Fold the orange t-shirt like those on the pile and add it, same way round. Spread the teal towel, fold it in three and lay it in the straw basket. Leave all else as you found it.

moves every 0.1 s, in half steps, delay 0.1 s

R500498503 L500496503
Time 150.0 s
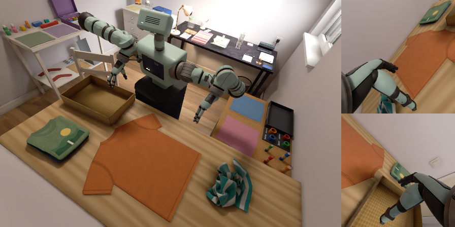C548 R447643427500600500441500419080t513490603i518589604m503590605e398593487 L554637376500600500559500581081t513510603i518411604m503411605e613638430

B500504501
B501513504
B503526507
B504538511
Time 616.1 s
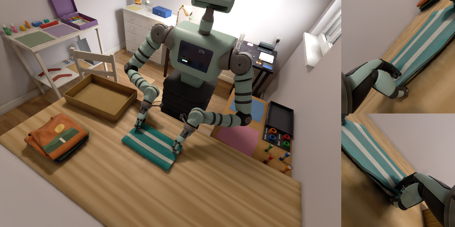C548 R481692393492598483456481412026t513524603i518562605m503564605e453659483 L533692362490598485554519582036t513483604i517436605m503434605e624661398

Rt500495501i500501501m500498501 L499500496t500501500i500501500
R500500497498500501500 L499502496497500500500t500497500i500502500
R500502497t500501501m500497501 Lt500497500i500503500m500503500
R498502497t500504500i500498500m500499500 L498502497498500501500m500502500
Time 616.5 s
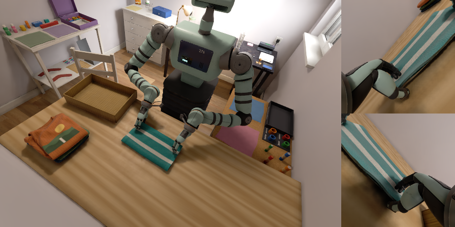C548 R481692393491598482456480413036t513515604i518564606m503563606e453659483 L533692361489598483554520582036t513485604i518436605m503435606e624661397

R498504497498500501500t501511498i500494499m500496499 Lt500490498i500507499m500504499
R499504496t501519496i500488498m500493498 L499502496498498501500t501482496i500512498m500507498
R499502496t502526491i500483495m500491497 L499502496t501481495i500513497m500508498
R499500498499502498500t502522492i499484495m500491497 L499500498t502478492i499516495m500509497
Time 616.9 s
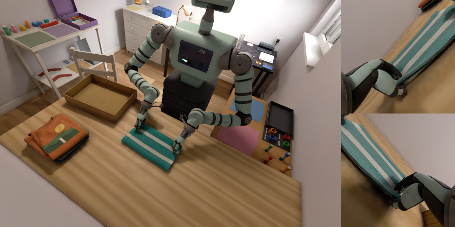C548 R480692392490598481456478413017t514528603i518557605m503559604e453659483 L533692360488598482553521582019t513473603i518443605m503441604e624661398

R500500500i499487496m500491498 L499500498i499514495m500508498
R500502500498500501500 L499500498498500501500t501487495i500512496m500507498
R499502498t501512495i500487496 L500500497i500513496m500506499
R498502497t501513495m501492498 L500502497t501489496m500506499
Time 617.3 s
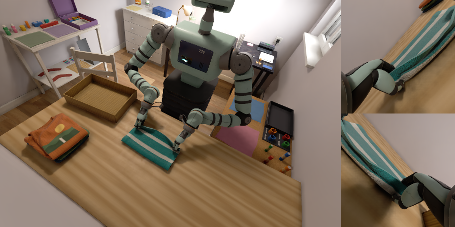C548 R480692391490597479456477413006t515535600i517553604m503555604e453659483 L532692360487597481553523582005t515464600i518446604m503446603e624661397

Rt501514495i500486496 L500502497t501488496i499514496m501507499
R498502497500500500500i499486495m501492497 L499502496500500500500t501488495i499515495
R498504497t500514494i499485495m500492497 Lt501487495m500507498
R498504497t500515493m500491497 L499504496t501486494i500516494m500508497
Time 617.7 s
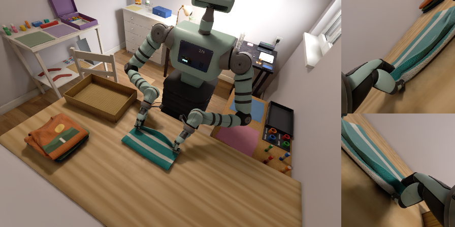C548 R480692391490597479456476413005t515536601i517553605m504553604e453659483 L532692360487597481553523581004t515463600i517447604m504447604e624661397

R498504497i500484494 L499504496500500500500
R495504496500500500500 L499504496
R495504496 L501506494499500498500i499517494
R496504495500502500500t500516493 L499504493
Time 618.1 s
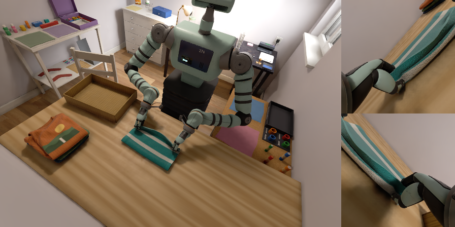C548 R479692390490597478456476413004t516536601i518553605m504552605e453659482 L532692359486597480553524581003t515463601i518447605m504448604e624661397

Rm500491497
R498506497500500500500 L499506496500498500500t501485494m500507498
Lt501485493
Ri498484494 Lm500507497
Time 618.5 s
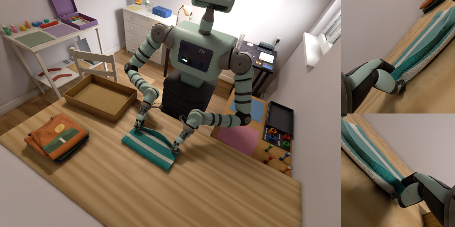C548 R479692390489597478456475414004t516536601i519553605m503552605e453659482 L531692359486597479553525581003t515463601i517447605m503449604e623661397

Lt501484493i499517493m501508497
hold
Ri500483494
Lm500508497
Li501518494
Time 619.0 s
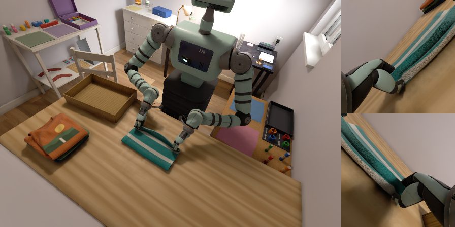C548 R479692390489597478456475414004t515536601i517553605m503552605e453659482 L531692359486597479553525581003t514463601i516447605m504449605e623661397

Rt500517492
hold
Lt500483492i499518493
Lm500509497
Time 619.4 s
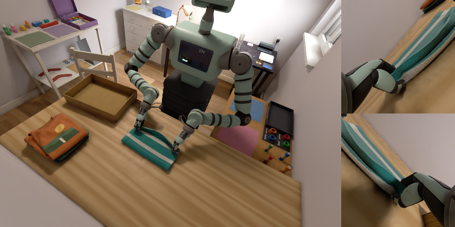C548 R479692390489597478456475414004t516535601i519552605m503552605e453659482 L531692359486597479553525581003t516464602i518448605m504449605e623661397

R496502498 L502504496
R498494497 L502496496502500499500
R498484497 L502484496i499519493m501509496
R499468498503500500500m501491496e494492489 L499470496502500499500t501482492e497492487
R499456498503500500500i498483493 L499456498502500499500i499519492e492490483
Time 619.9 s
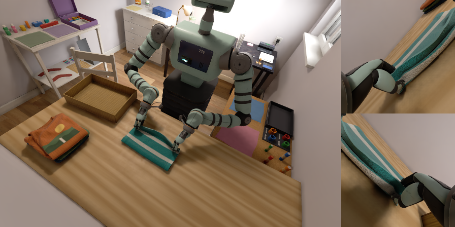C548 R479690389489597478456476413004t516535602i519552605m503552605e452658481 L531690358487597480553524581003t515464602i517448606m504450605e623660396

R499450498502500499500t500518492 L497450500503500498500t501481491
R499450498502500499500m500491496 L497450500i500519492m500509496
R496450495502500499500 L495450496502498499500
R494450492502500499500 L491450492502498499500
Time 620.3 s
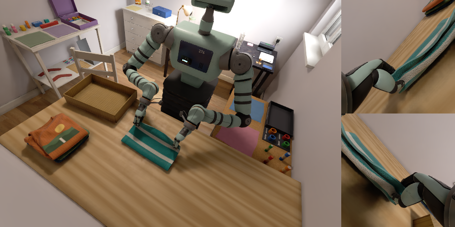C548 R478681389490597480456478413004t516535602i517553605m504551605e452657479 L531681357488598482553522582002t514464602i515448606m504450605e621659393

R489452489503498500500e490484475 L489452489
R487454487503498500500e488482474 L487452487502500499500
R487454487502500499500i500482493m500490496e492484473 L489452489503498498500
R487452487502500499500 L489454489
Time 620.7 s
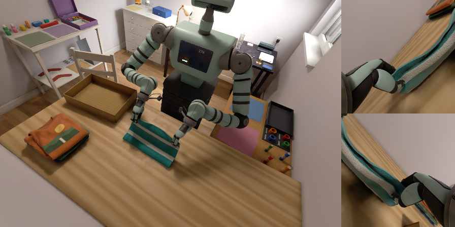C548 R476671386491598482457480412004t515535602i517553605m504552605e450654474 L528670355489598483553520582002t515464602i516448606m504450605e615658390

R487454487502498499500i499482493 L489456489e473484478
R487458487502498499500t500519491 L491456492502498499500e474484480
R487460487502498499500 L491458495
R486460488503498500500i499482493 L490462497502496499500
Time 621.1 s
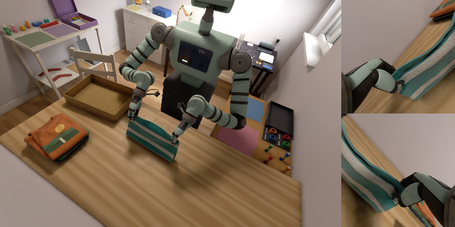C548 R473661383492598483457482411004t516535602i518552605m503551606e448651469 L526661352490598484552518583003t515464602i516448606m504450605e609655385

R482462494503496500500 L488464501502494499500
R479464496500494500500 L485464507502494499500
R474464500500494500500 L482464509500494500500
R471464502500494500500 L476464511500494500500
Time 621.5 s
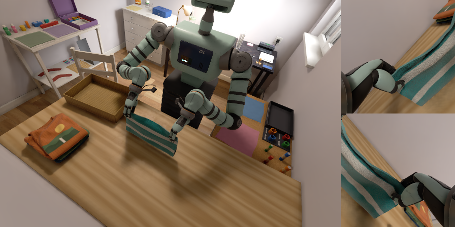C548 R469653380493599485460483410004t516535602i517552605m503551606e446646465 L523653352492599486549517586003t515464602i516448606m504450605e601653384

R468466505500494500500i499481492m501490495 L473466514502494499500
R466468506502494499500 L471468518502494499500i500519492
R463468508502494499500 L468468520500494500500e447488503
R460468511500494500500t501520491 L464468523500494500500e451480495
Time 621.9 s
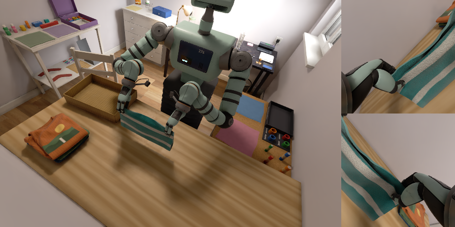C548 R462646381494599485464484408003t515535602i514552605m503550605e441641467 L517646354493599486545515588003t514464602i516448606m504450605e589652384

R457470513500494500500i503482493 L464470525500494500500e453474491
R457474513502494499500 L462472527500494500500e454472493
R459476512503496500500 L466476524502494499500t502480490e459472494
R465478510501496502500 L470480523e468474495
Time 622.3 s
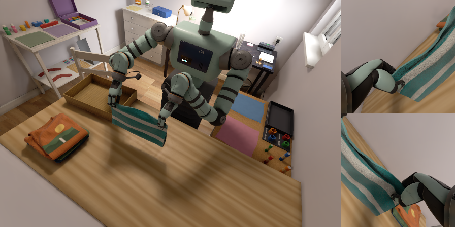C548 R452640383496599486469485406003t515535603i515552605m503550605e436636471 L508640360494599486541515590003t514464602i515448606m504450605e578647384

R475484510t500520490i501481492 L479484519500498500500e478480494
R485488507500498500500 L488488514501498502500e484484495
L498492507501498502500e492492496
R501494502
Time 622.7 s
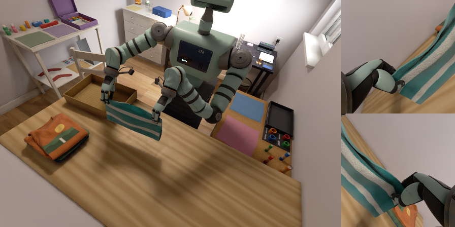C548 R445637385496599486471486405003t515535603i514552605m503550605e433634474 L502637364495599487539514591003t514464602i515448606m504450605e572643383

hold
hold
hold
hold
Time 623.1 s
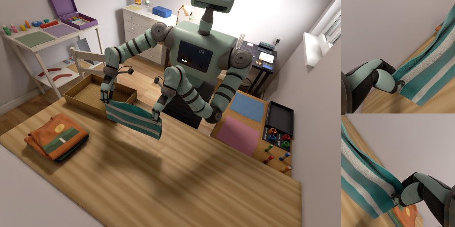C548 R445637385496599486472486405003t515535603i514552605m503550605e433633474 L502637364494599487539514591003t514464602i515448606m504450605e572643383

R503498500
L506498501
hold
hold
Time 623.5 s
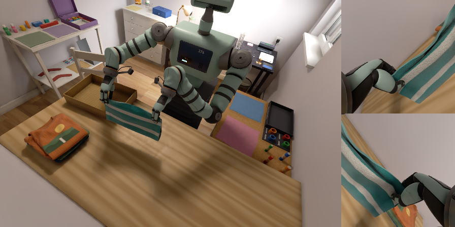C548 R445637385496599486471486405003t515535603i514552605m503550605e433634474 L502637364494599487538514591002t514464602i515448606m504450605e572643383

R504496502
hold
hold
hold
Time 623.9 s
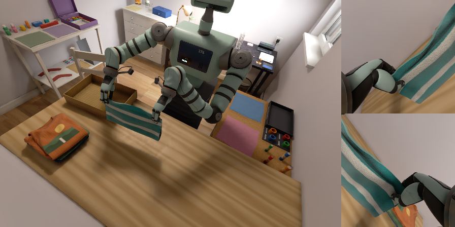C548 R445637385496599486472486405003t515535603i514552605m503550605e433634474 L502637364494599487538514591002t514464602i515448606m504450605e572643383

hold
hold
hold
hold
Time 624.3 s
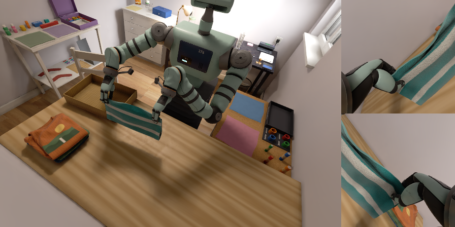C548 R445637385496599486471486405003t515535603i514552605m503550605e433634474 L502637364494599487538514591002t514464602i515448606m504451605e572643383

hold
hold
hold
hold
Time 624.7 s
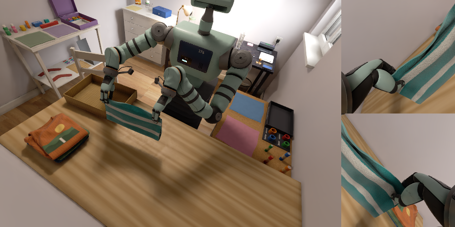C548 R445637385496599486471486405003t515535603i514552605m503550605e433634474 L502637364494599487538514591002t514464602i515448606m504451605e572643383

hold
hold
hold
hold
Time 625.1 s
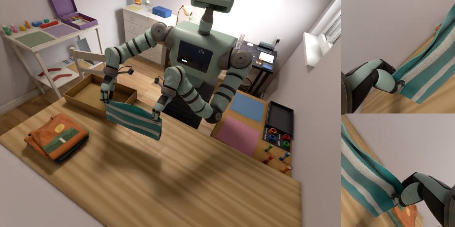C548 R445637385496599486471486405003t515535603i514552605m503550605e433634474 L502637364494599487538514591002t514464602i515448606m504451605e572643383

hold
hold
hold
hold
hold
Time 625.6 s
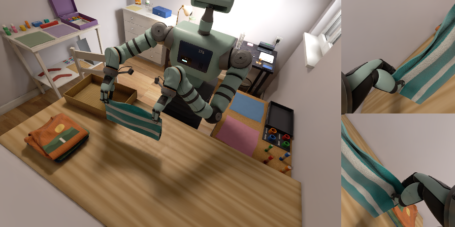C548 R445637385496599486471486405003t515535603i514552605m503550605e433634474 L502637364494599487538514591002t514464602i515448606m504451605e572643383

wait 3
B500499500
B499493500
B497482500
B494471500
B492462500
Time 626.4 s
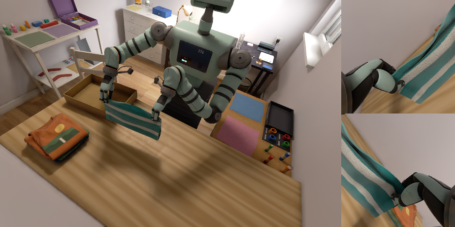C548 R443637387495599487472486405003t515535603i514552605m503550605e427634479 L500637365494599488538514591002t514464602i515448606m504451605e566643388

L490494513 B491453500
B490446500
B489441500
B488438499
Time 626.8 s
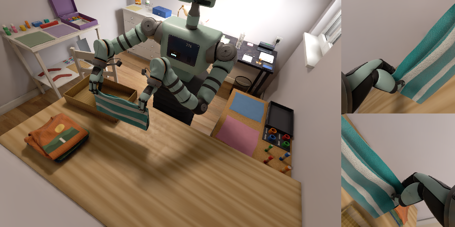C548 R426637400496599486471486405003t515535603i514552605m503550605e414634490 L483637379494599487539514591002t514464602i515448606m504451605e553643398

B488437499
B488438500
B489440500
B490445500
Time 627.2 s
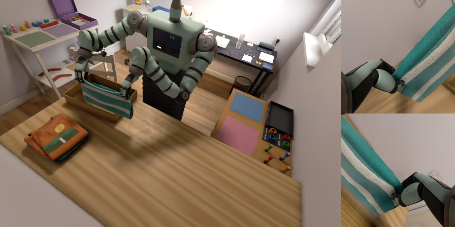C548 R404637418496599486471486405003t515535603i514552605m503550605e392634507 L461637397494599487539514591002t514464602i515448606m504451605e531643416

B490451500
B492459500
B494468500
B496478500
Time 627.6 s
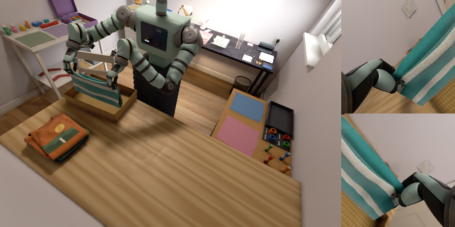C548 R386637433496599486471486405003t515535603i514552605m503550605e375634521 L443637411495599487539514591002t514464602i515448606m504451605e514643430

B498489500
hold
hold
hold
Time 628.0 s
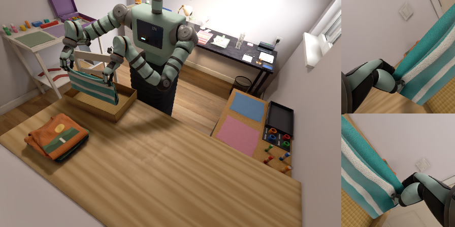C548 R381637437496599486471486405003t515535603i514552605m503550605e370634525 L438637415495599487539514591002t514464602i515448606m504451605e509643434

hold
hold
hold
hold
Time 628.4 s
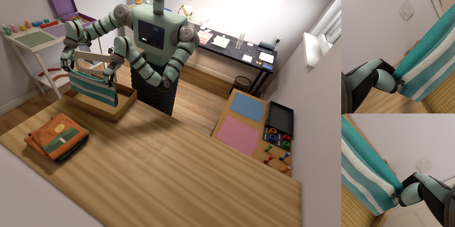C548 R382637436496599486471486405003t515535603i514552605m503550605e370634526 L439637415494599487539514591002t514464602i515448606m504451605e508643434

R506496498
hold
hold
hold
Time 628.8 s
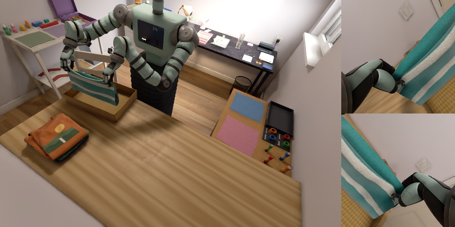C548 R382637436496599486471486405003t515535603i514552605m503550605e370634525 L439637415494599487539514591002t514464602i515448606m504451605e508643434

hold
hold
hold
hold
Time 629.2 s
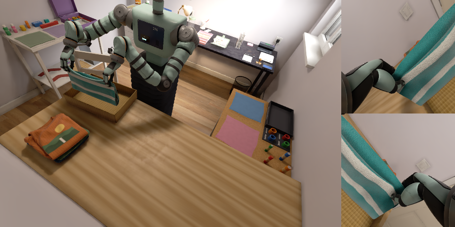C548 R382637436496599486471486405003t515535603i514552605m503550605e370634525 L439637415494599487539514591002t514464602i515448606m504451605e508643434

hold
hold
hold
hold
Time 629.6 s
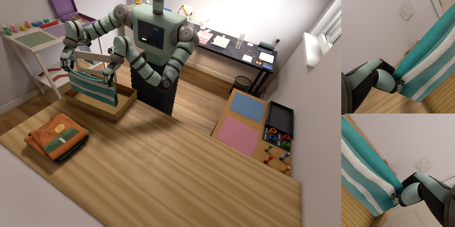C548 R382637436496599486471486405003t515535603i514552605m503550605e370634525 L439637415494599487539514591002t514464602i515448606m504451605e508643434

hold
hold
hold
hold
